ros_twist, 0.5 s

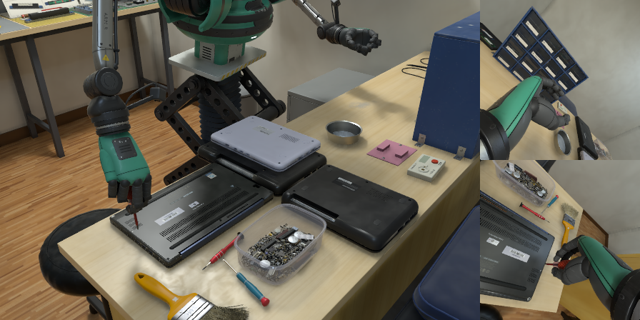R 229 -653 104, -23 -4 -97, 92 -35 -20, 10, tips 17 33 124, 24 59 125, 6 56 125, -10 44 56, -22 42 51. L 363 211 207, 37 -93 -2, -93 -36 -3, 42, tips 15 -18 124, 23 -75 126, 6 -75 125, -10 -40 66, -21 -39 60. Base. Camera 765 -1092 584, -47 72 -51, 84 54 -2

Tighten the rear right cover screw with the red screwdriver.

right_twist: {linear: {x: 0.160, y: -0.038, z: -0.008}, angular: {x: 0.00, y: 0.01, z: 0.01}}
right_gripper: {position: 0.001}
right_thumb: {thumb_x: 0.000, thumb_y: 0.000, thumb_z: 0.000}
right_index: {index_x: 0.000, index_y: 0.000, index_z: 0.000}
right_middle: {middle_x: 0.000, middle_y: 0.000, middle_z: 0.000}
right_ring: {ring_x: 0.000, ring_y: 0.000, ring_z: 0.000}
right_little: {little_x: 0.000, little_y: 0.000, little_z: 0.000}
left_twist: {linear: {x: 0.000, y: 0.000, z: 0.000}, angular: {x: 0.00, y: 0.00, z: 0.00}}
left_gripper: {position: 0.042}
left_thumb: {thumb_x: 0.000, thumb_y: 0.000, thumb_z: 0.000}
left_index: {index_x: 0.000, index_y: 0.000, index_z: 0.000}
left_middle: {middle_x: 0.000, middle_y: 0.000, middle_z: 0.000}
left_ring: {ring_x: 0.000, ring_y: 0.000, ring_z: 0.000}
left_little: {little_x: 0.000, little_y: 0.000, little_z: 0.000}
cmd_vel: {linear: {x: 0.000, y: 0.000}, angular: {z: 0.000}}
